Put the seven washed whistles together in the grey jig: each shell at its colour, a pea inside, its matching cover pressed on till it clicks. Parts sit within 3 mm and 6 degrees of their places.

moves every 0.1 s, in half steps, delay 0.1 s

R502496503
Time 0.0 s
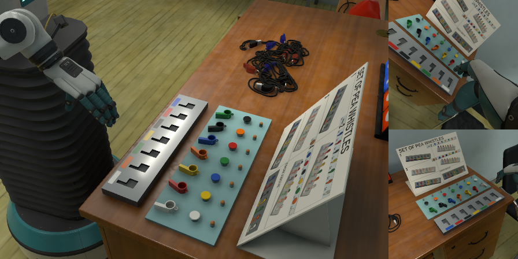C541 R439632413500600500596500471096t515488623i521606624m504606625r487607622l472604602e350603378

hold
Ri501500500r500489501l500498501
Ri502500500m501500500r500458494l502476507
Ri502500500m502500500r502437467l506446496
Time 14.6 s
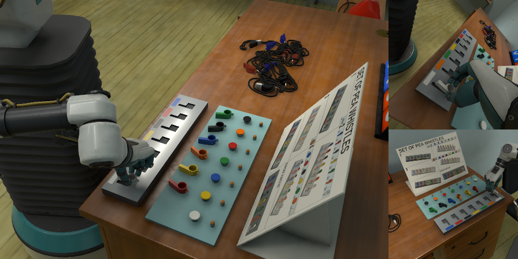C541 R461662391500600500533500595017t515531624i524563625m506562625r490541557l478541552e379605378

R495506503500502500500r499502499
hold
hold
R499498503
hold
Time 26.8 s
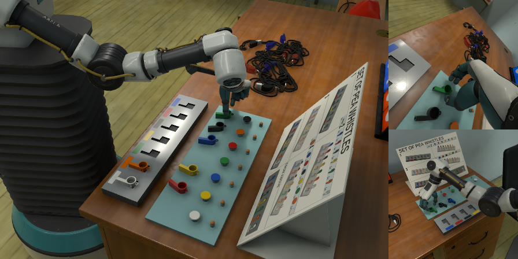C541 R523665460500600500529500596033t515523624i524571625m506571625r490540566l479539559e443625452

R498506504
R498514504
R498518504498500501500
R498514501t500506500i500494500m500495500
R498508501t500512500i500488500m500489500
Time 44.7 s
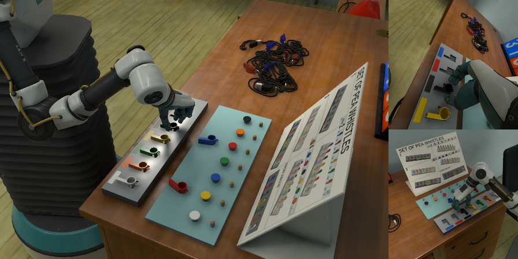C541 R484664442498600503557499582033t515523624i524570626m507570626r490541559l478541553e402649427

R509488421497516499500l501499504
R511494408497516499500r500500504l501499504
R511496403499516498500r500500502
R511496403499518498500r500500502
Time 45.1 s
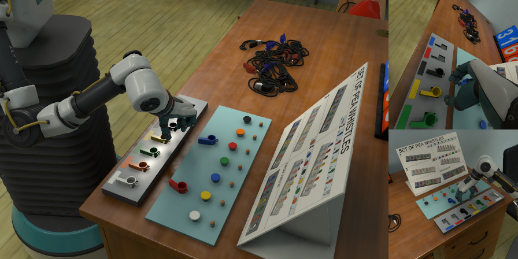C541 R486662427499600502565499576034t515522624i524571626m507571626r490540564l479539558e400642413

R512496405497518499500l500500501
R512496405497516499500
R511496408497516499500
R510498413497516499500
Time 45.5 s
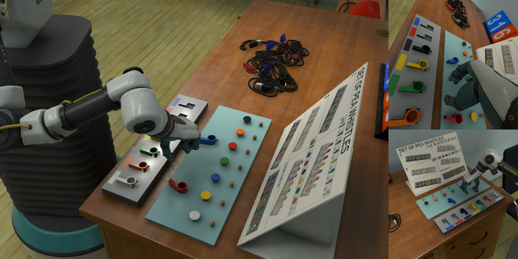C541 R489662407499600501573500568034t515522624i524571626m507571626r490540566l478539560e397633400

R508502430497516499500
R505508449497514499500
R501512469499510498500
R501512486499506498500
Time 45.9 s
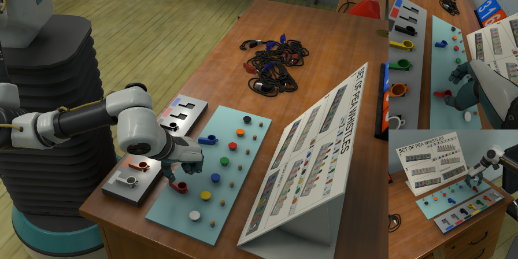C541 R490663392499600500580500560034t515522624i524571626m507571626r490540566l478539560e397628395

R500506496
hold
hold
hold
hold
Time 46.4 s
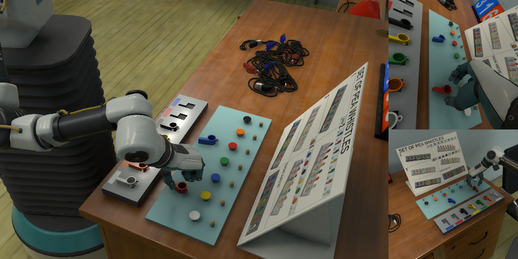C541 R491665390500600500582500557034t515522624i524571626m507571626r490540566l478539560e397628395

R498506504
R498514504
R499518503
R498514501t500506500i500493500m500493500
R498510501500498500500t500512500i500487500m500487500
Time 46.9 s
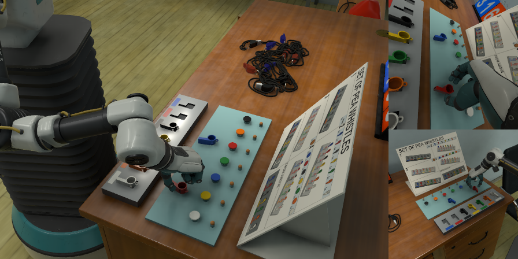C541 R491668390500600500582500557034t515522624i524571626m507571626r490540566l478539560e397629396

Rt500512500
R499498503t500505499i499497499m500497499r500500499l501500499
Rt501508497i499498498m499498497r500500497l501500497
hold
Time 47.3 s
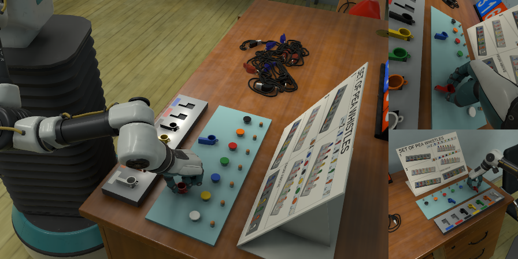C541 R491669390500600500581500558018t515529625i524562626m507562626r490540566l479539560e397630397

R499494503t501510498i499494499m500495499r500500497l501500497
R498480504t500508498m500495499r500500497l501500497
R498466508500498500500
R498456529500494500500t500509498r500500497l500500498
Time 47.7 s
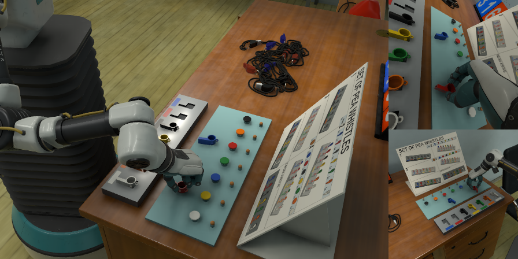C541 R491668390500600500581500558017t515530624i524563626m506562626r490540562l479539556e397630397

R497456555500490500500
R496468581500488500500r500501497l500501498
R495484598500486500500
R496494609500486500500
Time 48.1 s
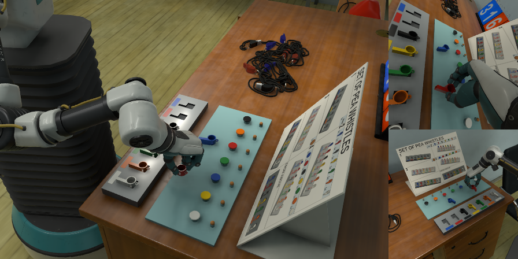C541 R491661400500600500578500563017t515530625i523562626m506562625r490540559l479539554e398631398

R497496610500486500500r500501499l500501499
R496496609500486500500
R494496610500486500500
R496496609500486500500r500501499
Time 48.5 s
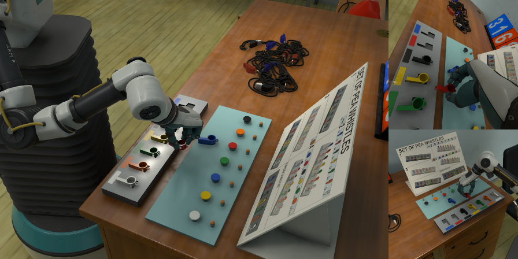C541 R490661421500600500571500570017t515530625i524562626m506562625r490542558l478541552e401641411

R496496609500486500500
R496496604500486500500
R496498597500486500500
R497506578500488500500
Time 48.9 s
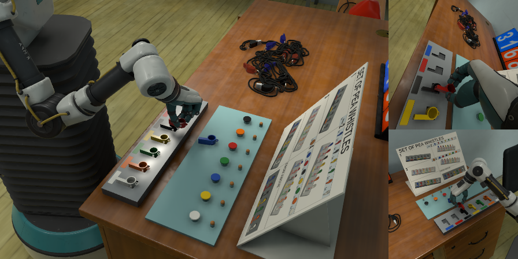C541 R489661443500600500564500577017t515530625i524562626m506562625r490542557l478541552e407649433

R496512558500488500500
R498514532
R497512515500494500500
R500506507
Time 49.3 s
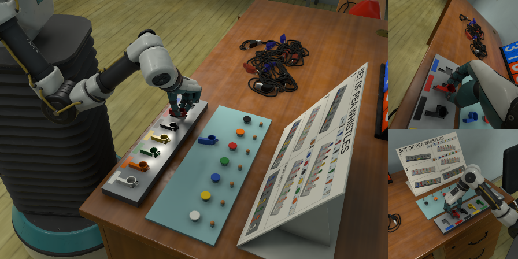C541 R489663455500600500558500581017t515530625i524562626m506562625r490542557l478541552e409651448

R499502505
hold
hold
R498498501
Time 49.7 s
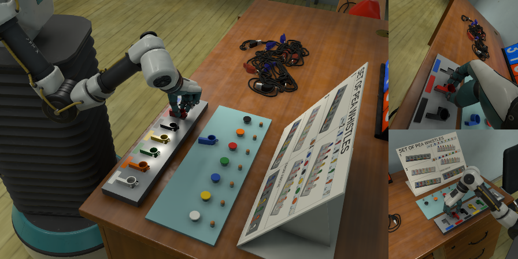C541 R489664456500600500557500582017t515530625i524562626m506562625r490542557l478541552e409651449

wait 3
R501498502500498504500
R503498501502496508500
R503500501
R499502503
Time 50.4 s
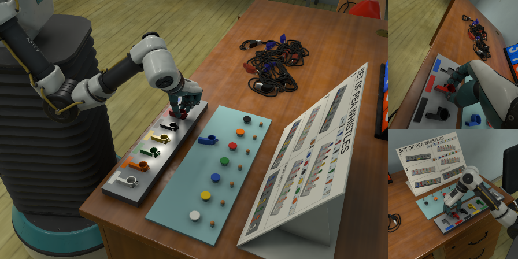C541 R490665455498600501556501583017t515530625i524562626m506562625r490542557l478541552e410650448

R498504504
R497504502
R498504501
R498504501
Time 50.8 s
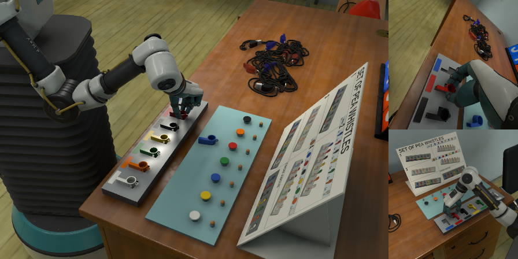C541 R489666456497600501555501583017t515530625i524562626m506562625r490542557l478541552e410650448

hold
hold
Rm500497499l500501500
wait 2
Rt501505499i500497499m500498500
R499496503t501500500i500499500m500499500l500499500
R499494503t500498500i500502500m500502500
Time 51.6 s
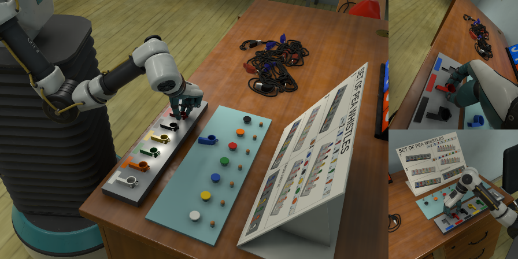C541 R489667455497600501555501583017t515530625i524562626m506562626r490542557l478542552e410650448

R498492501t500496500i500504500m500504500
R500480500500498500500t500492499i500510499m500509499r500499502l500500502
R506470494500496500500t500494500i500508500r500499504l501499504
R521470476499488498500t500497500i500504500l501499503
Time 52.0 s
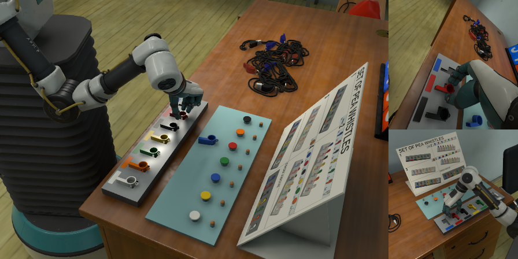C541 R490665455497600501555501584030t515524624i524569626m506568625r490542558l478541553e411650448

R538480457499482498500m500501500r500497504l501498503
R550488443501478497500r500498504l501498503
R556494437501476497500
R556496437501476497500l500500502
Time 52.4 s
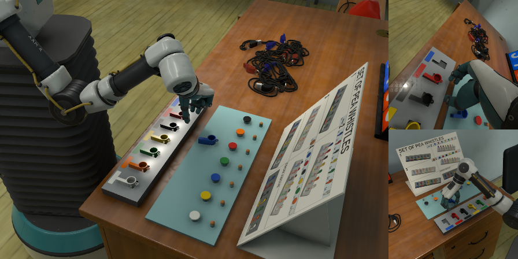C541 R498662446498600501544500590034t515522625i524571626m506571625r490539563l479538557e419644439

R552496442498476497500r500500502
R544502452498478497500r500501501
R532508463498480497500r500501501l500501501
R519512477499484498500r500501501
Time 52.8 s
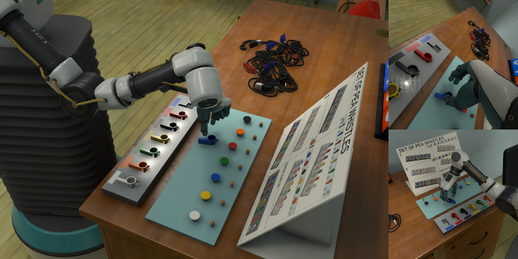C541 R508663435499600500528500596034t515522625i524571626m506571625r490540565l479539559e431634432

R510510489499490498500
hold
R498500501499498498500
hold
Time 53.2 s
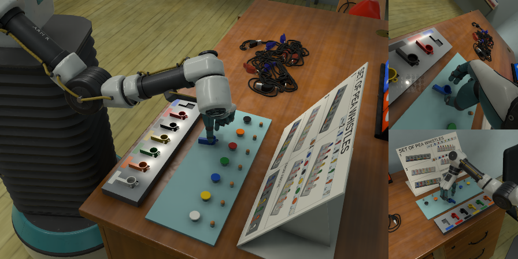C541 R511665432500600500522500598034t515522625i524571626m506571625r490540566l479539559e435629432

hold
hold
R498504501
R498514501
R497518502
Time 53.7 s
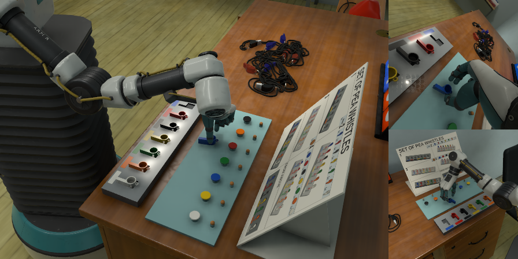C541 R510666432500600500522500598034t515522625i524571626m506571625r490540566l479539559e434629432

R498514504t500507500i500493500m500495500
R499508503t500513500i500487500m500488500
R499504503i500491500m500488500
Rt501505499i499496499m500498499r500500499
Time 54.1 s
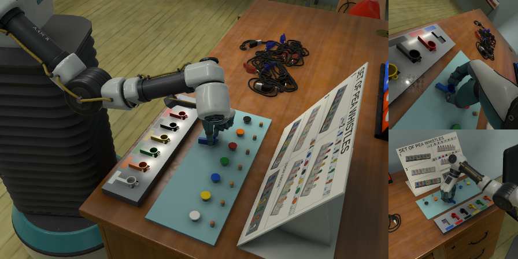C541 R510669432500600500522500598019t515530625i524563626m506564626r490540566l479539559e434630432

Rt501508497i499497498m500499498r500500497l500500497
Rl501500497
R498494501t501510498i499494499m500495499r500500497
R497482502t500506499i499495499m500496500r500500497l501501498
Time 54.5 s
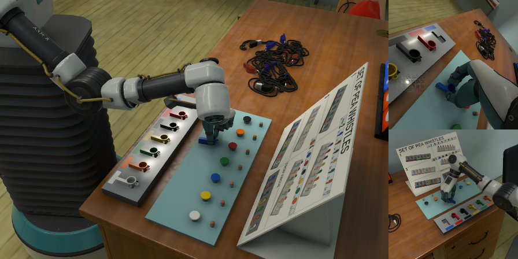C541 R510669432500600500522500598018t515531624i524563625m506564625r490540563l479539557e434630432

R495466507500502500500l500500498
R489456525500506500500m500497499r500500497l500500498
R479456547500508500500r499501498l500501498
R470468568500510500500
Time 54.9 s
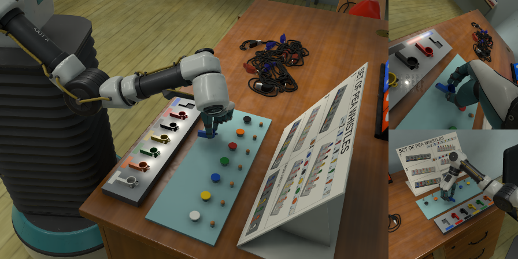C541 R509663435500600500524500597018t515530625i524562626m506563626r491540560l479540554e433631432

R464482581500512500500
R462494589500512500500t501509498i500495499r500501499
R462496589500512500500m500496499l500500499
R464498586500510500500t501510497m500496498r500501498
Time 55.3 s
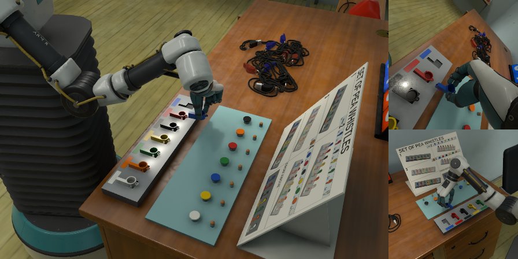C541 R502661451500600500532500595017t515530625i524562626m506563625r490542559l479541553e427639441

R466500577500510500500
R471506565501510502500l500501499
R478512550501510502500t501509498
R488514530500508500500
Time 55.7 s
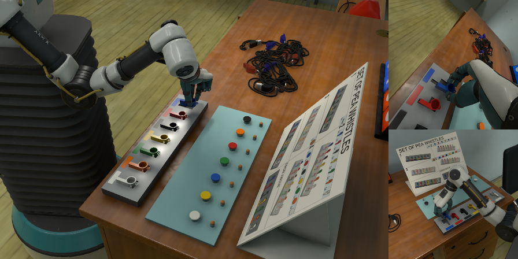C541 R496662465500600500539500592017t515531624i525562626m506563625r490542557l478541552e421645456

R495512515
R497506506
R498502504
hold
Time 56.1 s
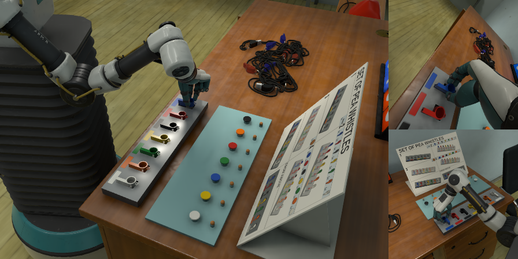C541 R495664468500600500541500591017t515531625i525562626m506563625r490542557l478542552e418647461

R498498501
hold
R498498501
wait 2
R499498503502502503500
R499500503504502507500
R498502501
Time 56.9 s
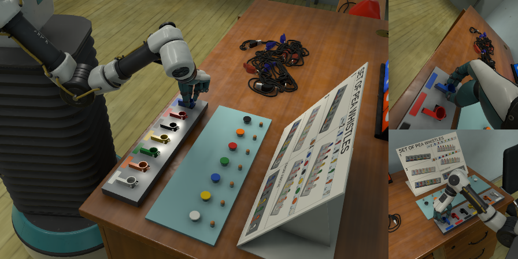C541 R495665468499600500542500591017t515531625i525562626m506563625r490542557l478542552e418647461

R498502501
R498502501
R499504503
R499504503
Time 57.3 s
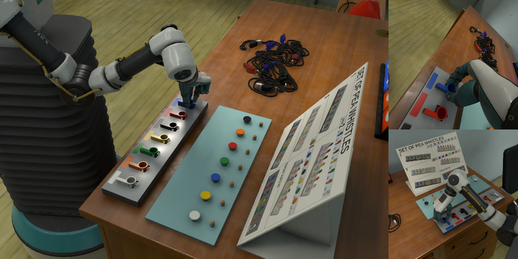C541 R495666468497600502542500591017t515531625i525562626m506563625r490542557l478542552e418646460

R498504501
hold
hold
hold
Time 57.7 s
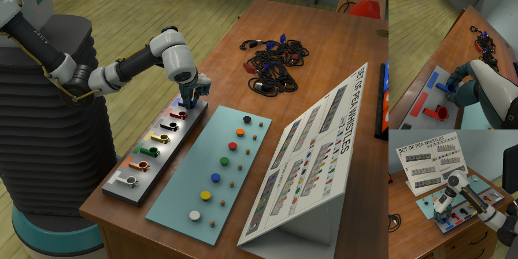C541 R495667468497600502542500591017t515531625i525562626m506563625r490542557l478542552e418647460

hold
R499496503t501507498m500497499
Rt500502500i500499500m500499500
R499494503t500499500i500501500m500501500
R498492501500502500500t500497500i500503500m500503500
R500480500t500495500i500505500m500505500
R508470498500506500500t500493500i499509500m500508500r500499504l501498502
R532470491499518498500t500495500i499506499m500505500l500499503
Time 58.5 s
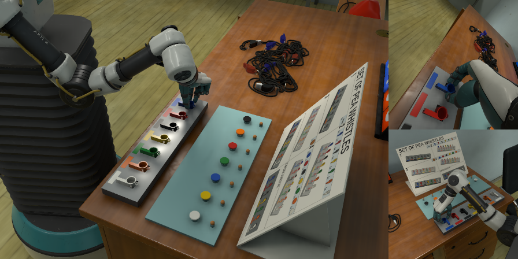C541 R495666468497600502543500590023t515527625i525565626m507566625r490542557l478542552e418646460

R558478480499532498500t500505499i499495499m500495500r500498508l501498507
R579488473499538498500m500495500r500499506
R590494468498540497500t500507500i500495500m500495500
R594496466498540497500t500502500
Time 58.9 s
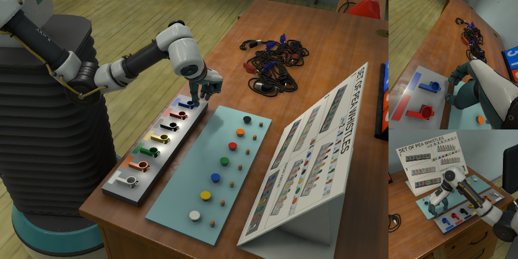C541 R506662464498600502559500581023t515528624i524565625m507566625r490540565l479539558e424643458

R596496467500540496500t501506499i500498499m500497499r500500498l500500499
R596496467500540496500t500501500i500499500m500499500r499500500l500500501
R595496465498540497500t501504499i500497499m500497499r500500499l500500499
R592496467497540495500t500499500i500501500m500499500r500500501l500500501
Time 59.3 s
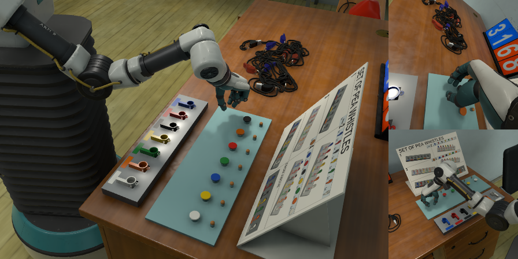C541 R525662457499600503578499562016t515533624i524563625m507564625r490540565l479539559e434635455

R585498471497538495500t500498500i500500501
R568508477499536494500i500501501
R550514482500534496500
R527518491498526497500
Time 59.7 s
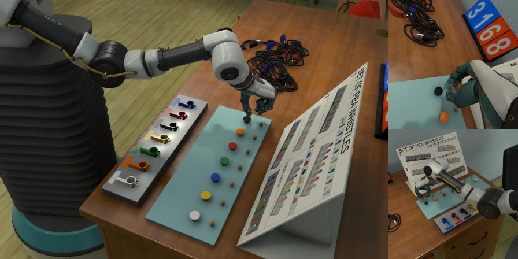C541 R543662451502600502592498540017t515531624i524563626m507563625r490540566l478539559e443624455

R512512497498518497500
R503508501
hold
hold
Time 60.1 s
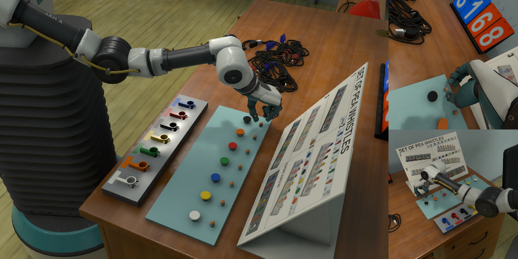C541 R547666449503600501596497527017t515531624i524563626m507563625r490540566l478539560e445623456

hold
R498506504500502500500
R498516504500506500500
R498522504
R498518504
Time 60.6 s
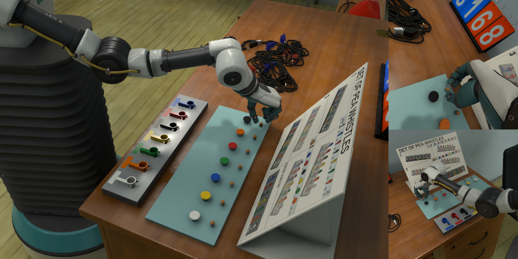C541 R547668450503600501597497525017t515531624i524563626m507563625r490540566l478539560e444623456

R497510502
R498504501t500504501i500494500m500496501
R498500501500498500500
R498496501500496500500t500504500i500494500m500495500
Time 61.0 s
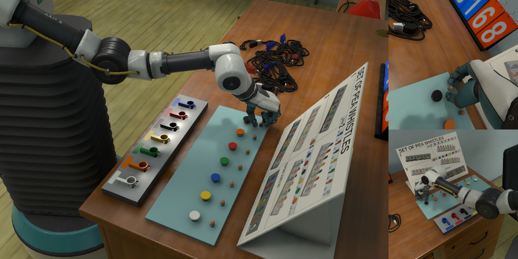C541 R547671450503600501597497524016t515531624i524562626m507562625r490540566l478539560e444624456

R498498501500496500500i500498499m500498499
R499498503t500504499i500498499m500498499r500500499l500500499
Rr500500498l501500498
R497494502r500500497
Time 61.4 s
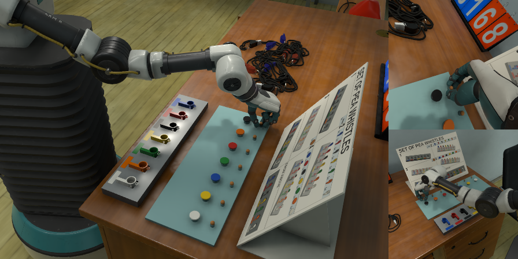C541 R547671450503600501596497526007t515535624i524556625m507558625r490540566l478539559e444623456

R497480502500498500500l500500498
R493466504500494500500
R474454511499480498500r500501499
R448454519499468498500
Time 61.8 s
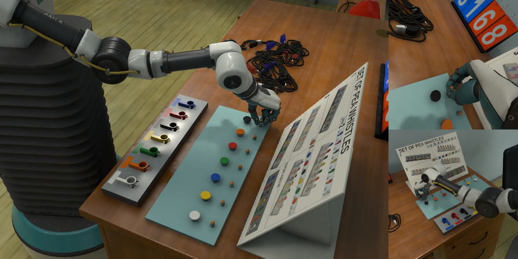C541 R546668450503600501596497528004t515537624i524556625m507557625r490540563l478539557e444623456

R423464526500462500500
R408478533501460502500
R399492538499460503500
R399496538499460503500
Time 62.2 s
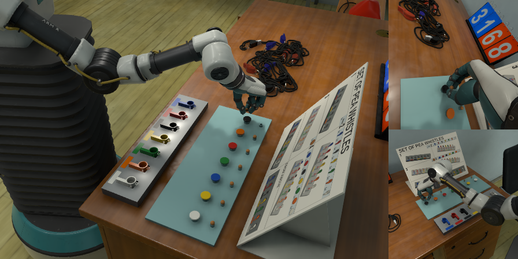C541 R533662454504600502587496550004t515537624i524556625m507557625r490541562l478539557e436632456

R398498539501460502500
R399498538501458502500
R401498537501458502500
R408498533501460502500
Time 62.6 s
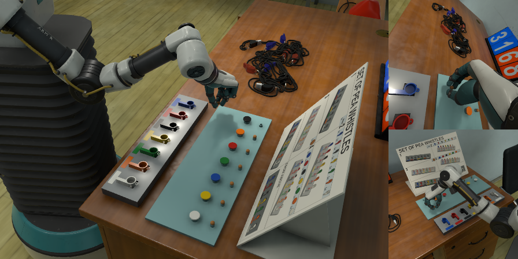C541 R513661462503600502570496572004t515537624i524556625m507557625r490541562l478539557e425642458

R424500528501462502500
R443504522501466502500
R465508516501474502500
R480510509501482502500
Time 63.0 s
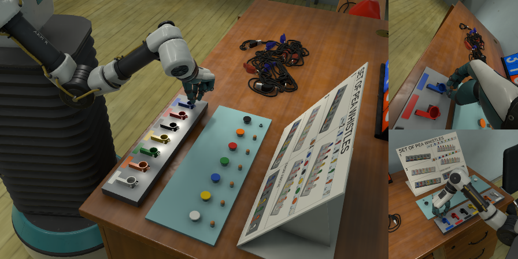C541 R498662467503600503549496587004t515537624i524556625m507557625r490541562l478539557e418647460

hold
R495500503
hold
hold
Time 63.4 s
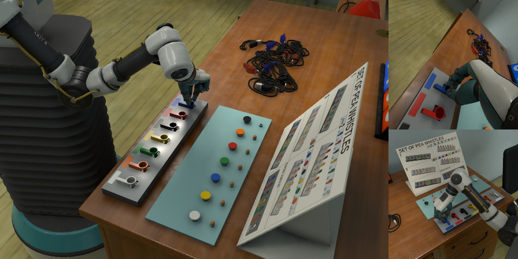C541 R495664468502600503542496591004t515537624i524556625m507557625r490541562l478539557e417647459

hold
R498498501
Rt501500500
Rt500498500i500502500m500502500
R497498502t500495500i500505500m500505500
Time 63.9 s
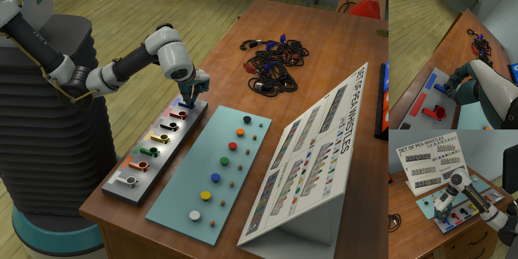C541 R495664468501600503542496591005t516537624i524556625m507557625r490541562l478539557e417647459

hold
R501496502t500496500i500504500r500500502l500500501
R507488496i500503500l500500502
R518480487500504500500m500501500r500500502
